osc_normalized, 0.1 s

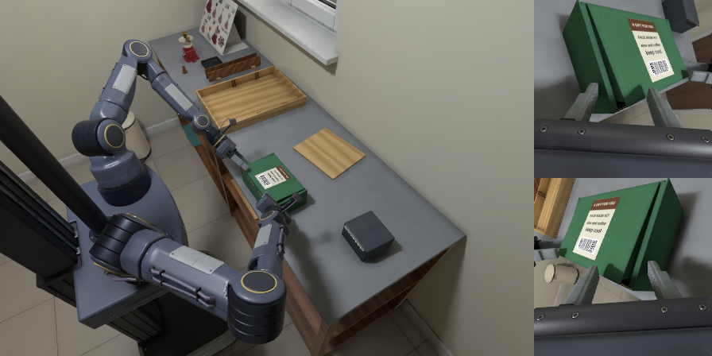R 476 -105 102, 36 70 -61, 41 -71 -57, 65. L 467 103 101, 42 -67 -62, -34 -75 57, 65. Base. Camera 222 -632 936, 26 58 -77, 88 -47 -6

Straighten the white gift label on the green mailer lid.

[-0.002, 0.017, 0.003, -0.006, -0.008, -0.003, -0.18, 0.002, -0.011, 0.003, 0.000, 0.000, 0.000, -0.18, 0.000, 0.000, 0.000]
